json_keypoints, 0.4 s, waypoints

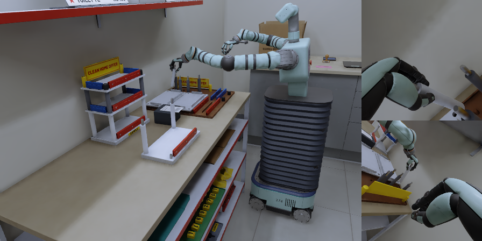R 527 -133 1126, 30 29 -91, 65 64 42, 1, tips 11 31 104, 19 44 106, 3 46 105. L 783 217 1061, 38 1 -92, -92 -1 -38, 14, tips 13 -25 104, 18 -50 104, 4 -53 105. Base. Camera -102 1886 1507, 42 -81 -40, -90 -44 -5
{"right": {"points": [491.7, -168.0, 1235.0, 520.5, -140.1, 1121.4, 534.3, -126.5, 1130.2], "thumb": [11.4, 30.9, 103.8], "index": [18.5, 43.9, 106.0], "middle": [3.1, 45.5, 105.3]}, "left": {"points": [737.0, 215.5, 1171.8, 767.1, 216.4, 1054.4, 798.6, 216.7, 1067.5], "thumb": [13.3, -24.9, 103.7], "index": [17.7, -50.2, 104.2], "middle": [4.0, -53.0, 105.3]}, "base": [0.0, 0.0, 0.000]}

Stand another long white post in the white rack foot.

{"right": {"points": [491.0, -167.0, 1235.4, 509.2, -149.7, 1115.0, 544.4, -115.1, 1137.5], "thumb": [12.3, 16.0, 104.3], "index": [18.5, 62.9, 105.4], "middle": [3.1, 60.7, 105.1]}, "left": {"points": [672.9, 261.7, 1223.6, 700.7, 264.7, 1106.5, 719.9, 264.6, 1112.8], "thumb": [14.3, -36.9, 100.6], "index": [16.8, -46.1, 103.2], "middle": [3.8, -46.9, 103.2]}, "base": [0.1, -0.2, 0.000]}
